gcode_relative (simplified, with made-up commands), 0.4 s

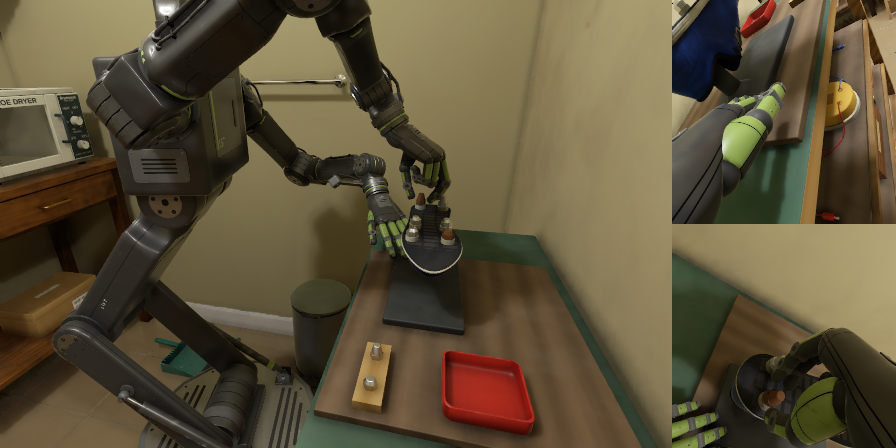R 496 -70 177, 1 1 -100, 92 -40 0, 25, tips 15 27 124, 24 66 125, 6 66 125, -10 40 66, -22 39 59. L 431 38 -3, 5 -15 -99, -30 94 -16, 28, tips 56 -104 74, 26 -140 101, 4 -153 102, -18 -145 97, -40 -123 85. Base. Camera 364 -771 400, -5 92 -38, 100 5 -2

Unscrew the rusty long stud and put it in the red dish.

T1 G91 G1 X1.3 Y0.7 Z-1.4 A-0.1 B-0.3 C-49.4 S25.1
T1 M100 (middle) 0.1 0.4 1.1
T2 G91 G1 X0.5 Y0.1 Z-0.2 A0.0 B0.0 C0.0 S12.7
